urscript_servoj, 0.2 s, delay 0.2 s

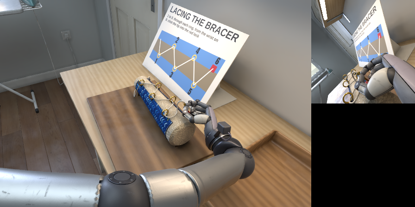R joints 91 50 58 50 29 -79 -23, 574 -211 127, -33 94 4, 95 33 1, 0, tips 15 34 90, 15 48 92, 5 37 57, -8 35 50. Torso joints 651. Base. Camera 210 -491 509, 52 57 -63, 74 -67 1
servoj([1.5928, 0.8720, 1.0050, 0.8730, 0.5094, -1.3719, -0.3990])
rq_move(255)
set_thumb([0.015, 0.034, 0.090])
set_index([0.015, 0.048, 0.092])
set_middle([0.005, 0.037, 0.057])
set_ring([-0.008, 0.035, 0.050])
set_torso([0.651])
set_base([0.000, 0.000, 0.0000])

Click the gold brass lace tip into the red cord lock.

servoj([1.5784, 0.8572, 1.0064, 0.8320, 0.5142, -1.3956, -0.3940])
rq_move(254)
set_thumb([0.015, 0.036, 0.089])
set_index([0.015, 0.047, 0.091])
